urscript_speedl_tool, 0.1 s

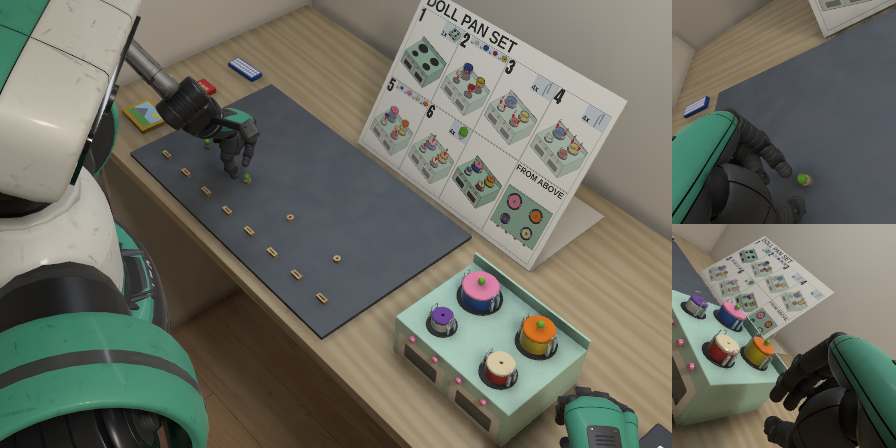R 273 892 536, 4 86 50, 7 -50 86, 12, tips 15 33 124, 21 60 125, 4 61 125, -12 61 122, -28 63 109. L -159 973 1091, 0 100 -1, -46 -1 -89, 9, tips 15 -29 124, 15 -64 125, 7 -43 74, -10 -41 66, -22 -39 59. Base. Camera 1029, 0 71 70, 100 0 0

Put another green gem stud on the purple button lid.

speedl(in_tool([0.000, 0.000, 0.000, 0.00, 0.00, 0.00]), a=5) # right
rq_move(223) # right
set_thumb([0.000, 0.000, 0.000]) # right
set_index([0.000, 0.000, 0.000]) # right
set_middle([0.000, 0.000, 0.000]) # right
set_ring([0.000, 0.000, 0.000]) # right
set_little([0.000, 0.000, 0.000]) # right
speedl(in_tool([0.004, -0.029, 0.023, 0.00, 0.00, 0.00]), a=5) # left
rq_move(231) # left
set_thumb([0.000, 0.000, 0.000]) # left
set_index([0.000, 0.000, 0.000]) # left
set_middle([0.000, 0.000, 0.000]) # left
set_ring([0.000, 0.000, 0.000]) # left
set_little([0.000, 0.000, 0.000]) # left
set_base([0.000, 0.000, 0.00])
